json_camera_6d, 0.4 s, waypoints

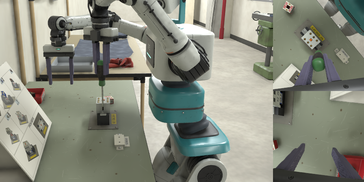R -340 -43 1447, -1 95 31, -100 2 -8, 82. L -134 -77 1236, -1 95 30, 87 15 -46, 29. Base. Camera 538, 1 -95 -31
{"right": {"position": [-0.340, -0.043, 1.447], "rotation": [0.081, 0.309, -0.948, -0.997, 0.019, -0.079], "gripper": 0.082}, "left": {"position": [-0.134, -0.077, 1.236], "rotation": [0.484, -0.262, 0.835, 0.875, 0.152, -0.460], "gripper": 0.029}, "base": [0.000, 0.000, 0.000]}

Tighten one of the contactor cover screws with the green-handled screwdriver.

{"right": {"position": [-0.340, -0.043, 1.447], "rotation": [0.080, 0.307, -0.948, -0.997, 0.019, -0.079], "gripper": 0.082}, "left": {"position": [-0.133, -0.070, 1.238], "rotation": [0.484, -0.262, 0.835, 0.875, 0.152, -0.460], "gripper": 0.019}, "base": [0.000, 0.000, 0.000]}
